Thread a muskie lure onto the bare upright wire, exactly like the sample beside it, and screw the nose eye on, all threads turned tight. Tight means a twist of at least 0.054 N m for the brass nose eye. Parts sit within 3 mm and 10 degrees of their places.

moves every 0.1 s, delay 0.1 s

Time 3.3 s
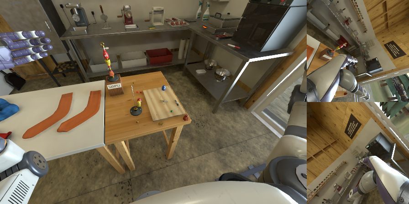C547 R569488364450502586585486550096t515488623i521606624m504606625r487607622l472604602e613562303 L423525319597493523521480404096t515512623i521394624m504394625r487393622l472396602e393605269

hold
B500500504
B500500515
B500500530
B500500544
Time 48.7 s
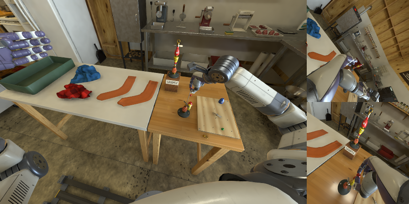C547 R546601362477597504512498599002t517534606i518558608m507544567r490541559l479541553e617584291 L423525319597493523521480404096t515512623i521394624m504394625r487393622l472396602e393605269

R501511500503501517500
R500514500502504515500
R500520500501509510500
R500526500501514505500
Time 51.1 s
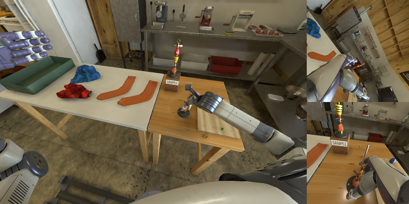C547 R545628362461588526552498585069t516490624i515605624m506543574r490539564l479540557e616600277 L423525319597493523521480404096t515512623i521394624m504394625r487393622l472396602e393605269

Rr500501501
Rl500499501
Rt500499500r500501501
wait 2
R504486497t500503501i500495501
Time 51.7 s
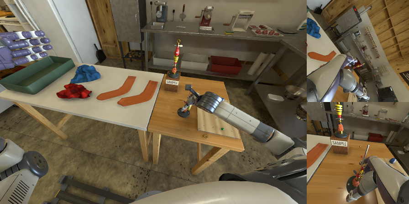C547 R545628362461588526552498585072t515487623i515606624m506543574r490540566l479539559e616600277 L423525319597493523521480404096t515512623i521394624m504394625r487393622l472396602e393605269

R509473494500502501500t500512502i500483502
R515476493499509503500i500483501
R519488492497516506500t500513500i500487500e506493495
R522500494495524509500t500509500i500488500e499504495
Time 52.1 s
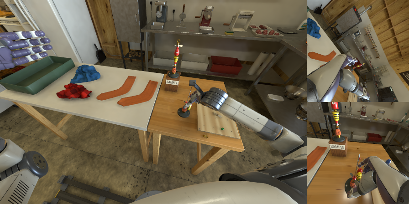C547 R548621361461588527554498584058t515495625i515594626m506543574r490540566l479539559e618596277 L423525319597493523521480404096t515512623i521394624m504394625r487393622l472396602e393605269

R522507497495529510500t500510499i500487500e492515498
R519511500495532511500t500511500i500488500e484524502
R515511503495532511500t500511500i500495500e479526507
R511510507494532511500t500511500i500497500e474527513
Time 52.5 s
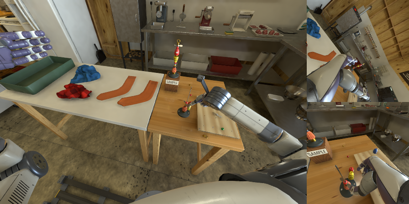C547 R557621359461584537582514556034t515510624i515575625m506543574r490540566l479539559e616601275 L423525319597493523521480404096t515512623i521394624m504394625r487393622l472396602e393605269

R507511510494532511500t500501500i500497500e469526518
R503511514494532511500t500502499i500493499m500500497r500500497l500500498
R500512515495529510500i500499500m500501500r499500500l500500501
R497517512497520507500t500506499i500496499m500500499r500500499l500500499
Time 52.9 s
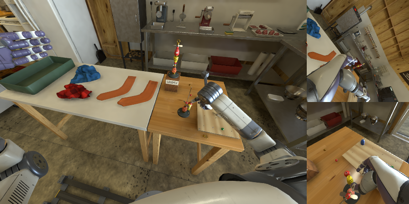C547 R561626363466582547594531513025t515517624i515571625m506543573r490540565l479539559e604611282 L423525319597493523521480404096t515512623i521394624m504394625r487393622l472396602e393605269

R495521508499510503500t500503500i500503500m500500502r500500502l500500501
R497514504i500499500m500500501r500500501
R499505501i499503501
hold
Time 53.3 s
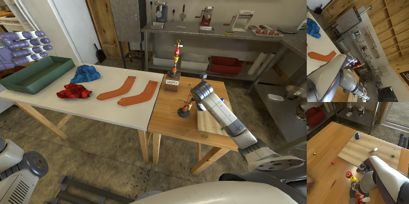C547 R560632367471581551593537494021t515521624i516571625m506543574r490540566l478539559e596617284 L423525319597493523521480404096t515512623i521394624m504394625r487393622l472396602e393605269

hold
R500500500
R499505501
R496512503
R493518504
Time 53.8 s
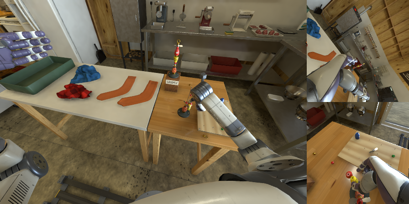C547 R560633367471581551593537494022t515521624i515572626m506544574r490540566l478539559e596617284 L423525319597493523521480404096t515512623i521394624m504394625r487393622l472396602e393605269

R492520505e495504501
R493518504
R496513503
R498509501
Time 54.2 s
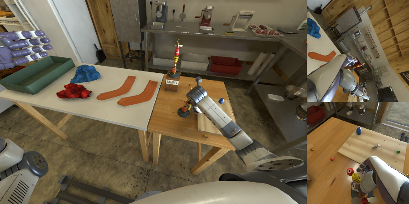C547 R557640369471581551593537494022t515521624i515572626m506544574r490540566l478539559e594619284 L423525319597493523521480404096t515512623i521394624m504394625r487393622l472396602e393605269

R499504500499500500500
hold
hold
Rt499504501i500494500
